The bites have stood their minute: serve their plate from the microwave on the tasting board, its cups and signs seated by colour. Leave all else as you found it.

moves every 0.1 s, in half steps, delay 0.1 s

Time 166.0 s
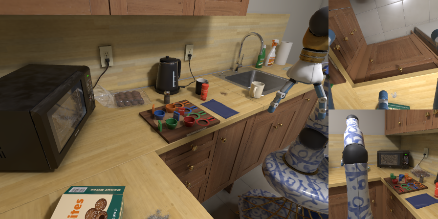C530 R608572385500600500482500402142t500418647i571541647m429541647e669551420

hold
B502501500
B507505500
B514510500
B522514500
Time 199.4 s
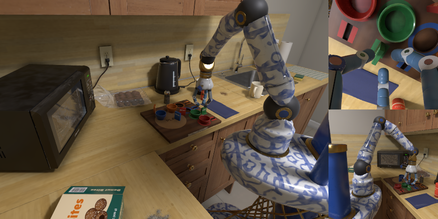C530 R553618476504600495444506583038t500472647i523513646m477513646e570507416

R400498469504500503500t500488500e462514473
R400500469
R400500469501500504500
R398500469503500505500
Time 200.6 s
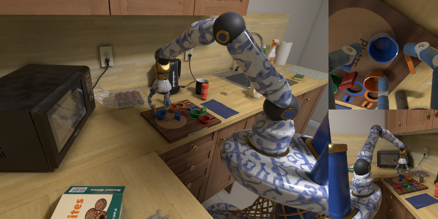C530 R502617459500600500444500583068t500458647i537521647m464521647e552518405

hold
R502518500
R502538498t500503500i498499500m502499500
R500542500t500505500i496498500m504497500
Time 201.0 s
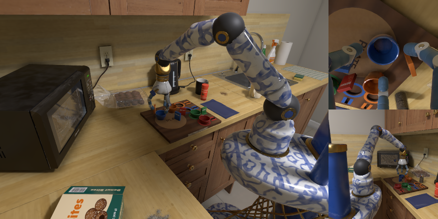C530 R502621458500600500444500583068t500458647i536521647m464521647e550519406

R500536500t500505500e484518501
R500522500t500505500i496497500m504497500
R500508500t500504500i496497500m504498500
Rt500503499i496498499m504498499
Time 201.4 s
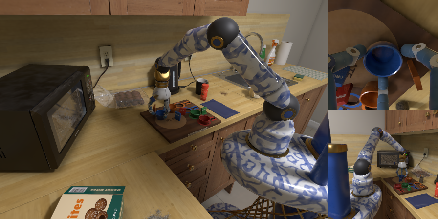C530 R502627459500600500444500583056t500464647i532518647m469518647e548522406

Rt500507498i491495497m509495497
R500494498t500512497i485491495m515492495
R500472498t500513496i483490494m516491494
R506448503500498500500m515491495
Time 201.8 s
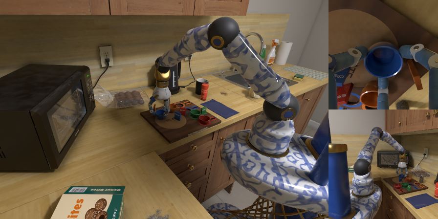C530 R502624458500600500444500583051t500467646i530517646m471517646e549521406

R523436517500490500500i484491495
R547440531500478500500
R569464543500468500500
R584488552500460498500
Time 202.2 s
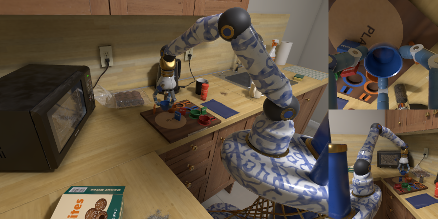C530 R511613465499600500432499573051t500467646i529517646m471516646e558513408

R589498557498456498500
R587500557500458500500
R586504554500458500500
R578510549500460498500i485490495m515492495
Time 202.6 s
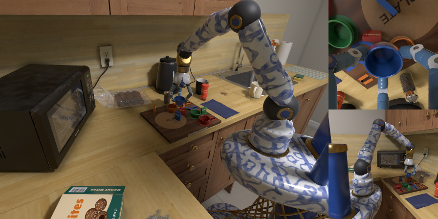C530 R531613477499600500412499547051t500467646i529517646m471516646e567509417

R551526534500474498500
R525544517
R509550506500498498500e477518514
R502544500e476518510
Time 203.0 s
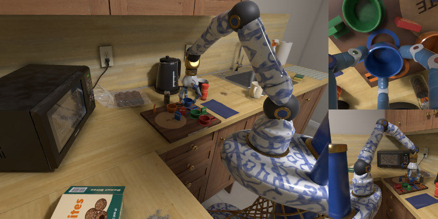C530 R538621482500600499407500536051t500467646i530517646m471517646e565511422

R500526500
hold
hold
hold
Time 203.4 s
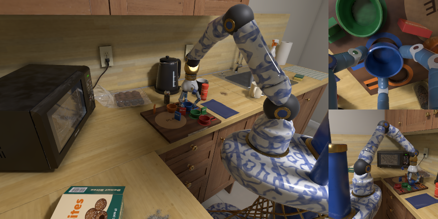C530 R538625482500600500407500536051t500467646i530517646m471517646e564513423

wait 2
R500504500
R500510500
R500512500
R500512500
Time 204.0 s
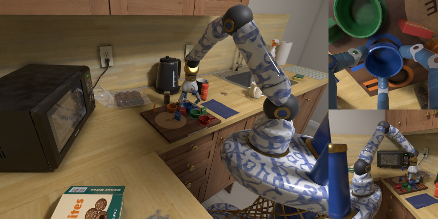C530 R538627482500600500407500536051t500467646i530517646m471517646e563513424

R500512500
R500510500t500509498i489492497m510494497
R500508500t500503499i496497499m504498499
Rt500499500i500501500m499500500
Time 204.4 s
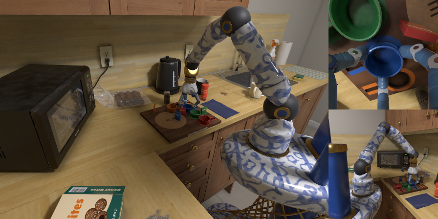C530 R538629483500600500407500536052t500466646i530517646m471517646e562514425

Rt500499500i501501500m499501500
Rt500498500i501501500m499501500
Rt500498500i502501500m498501500
Rt500497500i502501500m498501500
R500496500t500498500
R500478500m498501500
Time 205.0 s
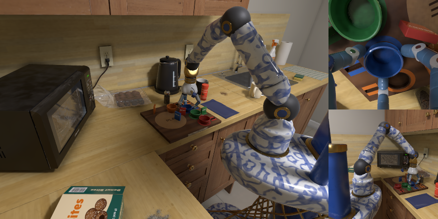C530 R538629482500600500407500536059t500462646i533519646m468519646e562514425

R496456497t500497500i502501500m497502500
R477444494500494500500t500496500i503502500m496502500
R451448491500488500500i503502500
R425468486500484500500
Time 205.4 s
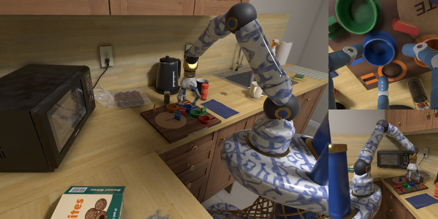C530 R533618481500600500405500532066t500459646i535521646m464520646e565511421

R415490484500480500500
R429500487500484500500
R449500491500488500500
R474500495
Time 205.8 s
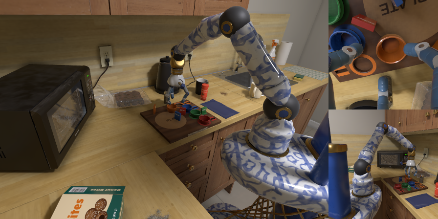C530 R517617478501600500402501520068t500458646i536521646m464521646e559515420

R492500497500498502500
hold
hold
R500520500
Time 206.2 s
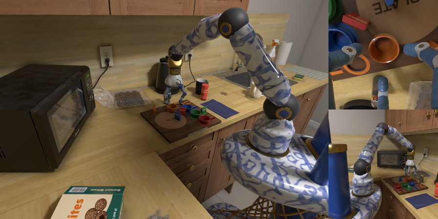C530 R516617478500600500402500519068t500458646i536521646m464521646e559515420

R500538500t500502500i498499500m502499500
R500544502t500504500i496497500m504498500
R500538500t500504500
R500522500t500504500i496498500m504498500
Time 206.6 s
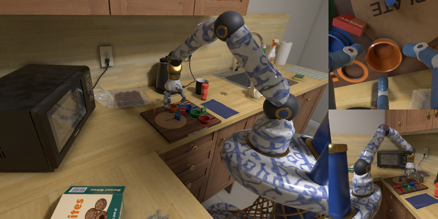C530 R516626478500600500402500519061t500461646i534519646m467519646e556518422

Rt500504500i496498500
Rt500501500i499500500m500500501
Rt500503500i495497499m504497500
R500496500t500508498i489493497m511494497
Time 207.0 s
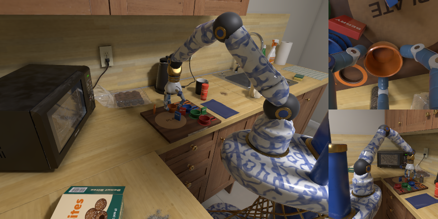C530 R516626478500600500402500519056t500464646i531518646m469518646e556519422

R504478503t500513496i483490494m517490494e502494490
R508462512
R525470539m514492495
R543488567
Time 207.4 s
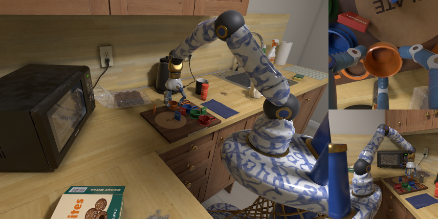C530 R519621482500600500402500519051t500466646i529517646m471517646e557517423

R549498578
R546502572
R530516546
R512528521
